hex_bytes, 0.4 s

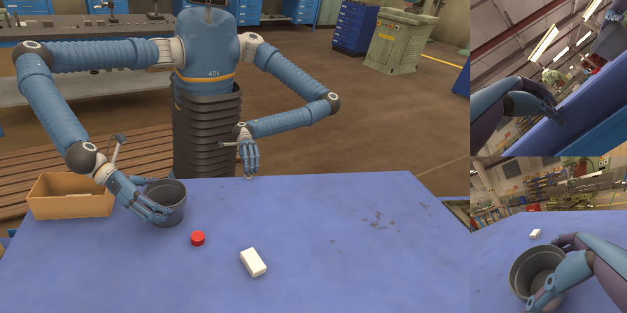R -159 590 613, 75 58 33, 40 0 -92, 116, tips 15 -38 132, 23 104 142, 6 101 142, -10 97 138. L 98 663 846, 12 54 -83, -8 84 53, 22, tips 15 -23 145, 23 -61 141, 6 -61 142, -10 -61 137. Camera 1540, 4 57 82, 100 -8 0

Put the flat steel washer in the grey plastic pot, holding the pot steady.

8008008008008008000B980080080080080080080080080080080080080B8188178D87FE80ED0D7FF83C8008017F08198007F0811800800800
